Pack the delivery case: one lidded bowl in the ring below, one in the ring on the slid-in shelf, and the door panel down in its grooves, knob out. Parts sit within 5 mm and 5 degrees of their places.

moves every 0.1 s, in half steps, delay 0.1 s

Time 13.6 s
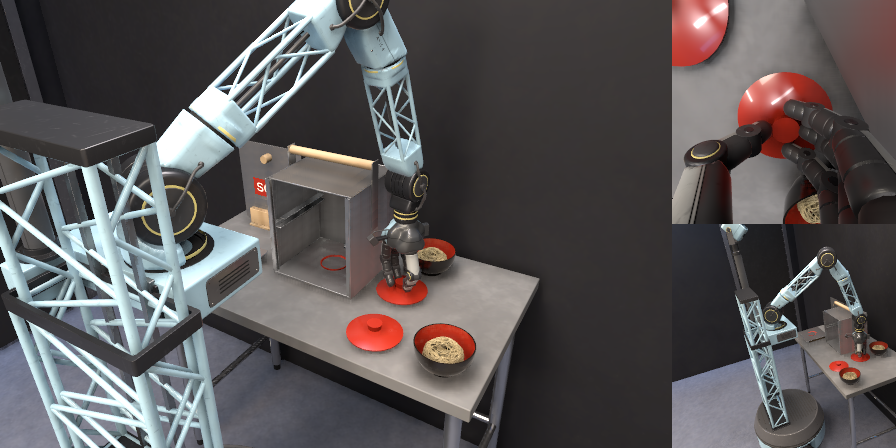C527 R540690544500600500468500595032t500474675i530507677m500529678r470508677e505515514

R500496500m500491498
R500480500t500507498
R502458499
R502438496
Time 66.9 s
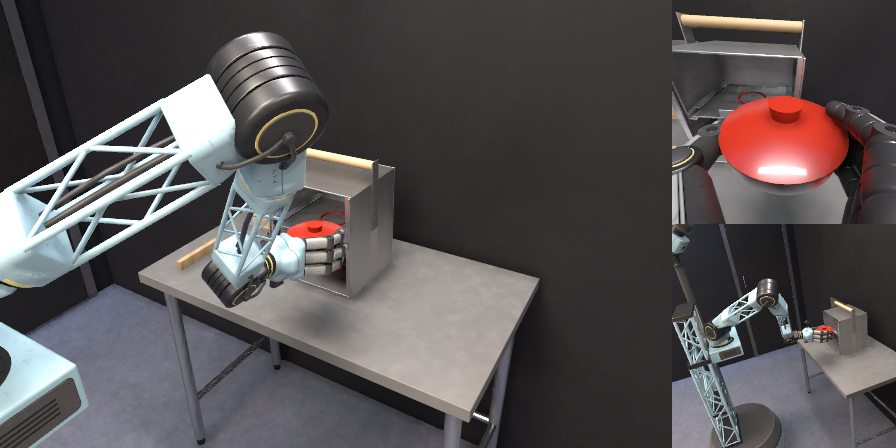C527 R481644519554518582584500445123t500426676i530558679m500572678r470563679e477535407

R425482567502502499500
R462488573
R496494573
R517500556
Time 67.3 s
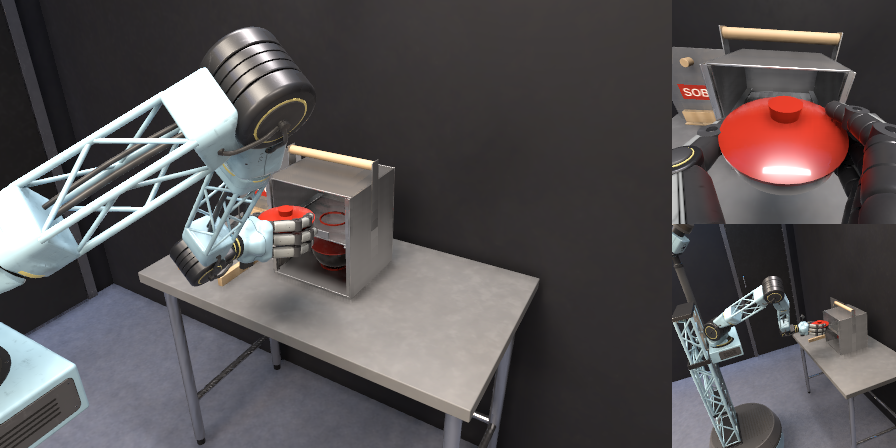C527 R467641533555517582583500444123t500426676i530558679m500572678r470563679e473536422

R521502537
R512500518
R505496506
hold
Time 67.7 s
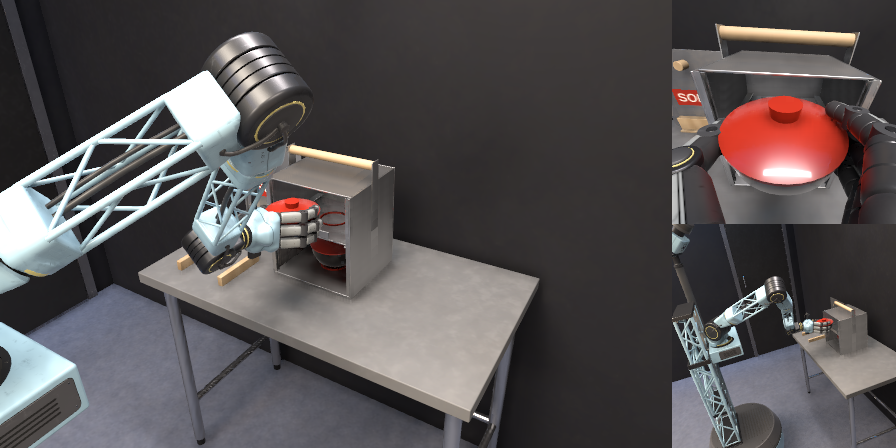C527 R470641542555517582583500444123t500426676i530558679m500572678r470563679e472538426

hold
R513500513
R526502528
R537504545
